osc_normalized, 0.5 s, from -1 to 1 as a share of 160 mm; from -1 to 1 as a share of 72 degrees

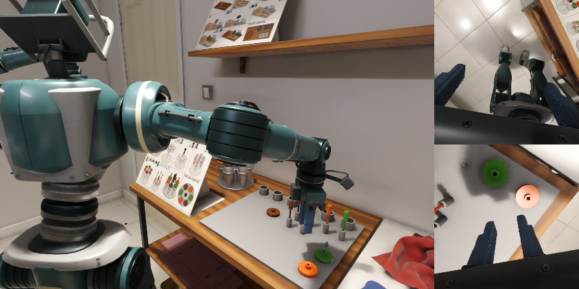R 33 -617 122, 0 0 -100, -100 -1 0, 30. L 309 170 390, 0 0 -100, 0 -100 0, 110. Base. Camera -552 -432 511, 96 8 -28, 8 -100 -1

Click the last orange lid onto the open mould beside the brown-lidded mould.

[-0.229, -0.022, -0.261, 0.000, 0.000, 0.000, 0.46, 0.000, 0.000, 0.000, 0.000, 0.000, 0.000, -1.00, 0.000, 0.000, 0.000]
